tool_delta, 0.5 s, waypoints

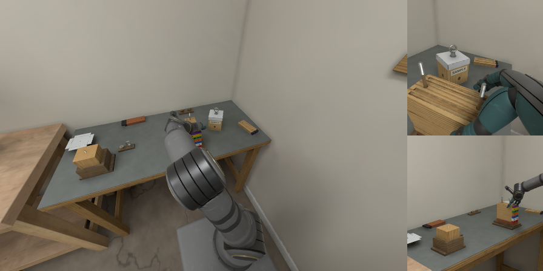R -50 482 551, -19 80 57, 95 0 32, 74, tips 12 -3 104, 18 83 105, 4 83 105. Base. Camera 631, 0 69 72, 100 0 0

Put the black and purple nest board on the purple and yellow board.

R521506462500500499498t500501500i500499500m499498500 B500500500
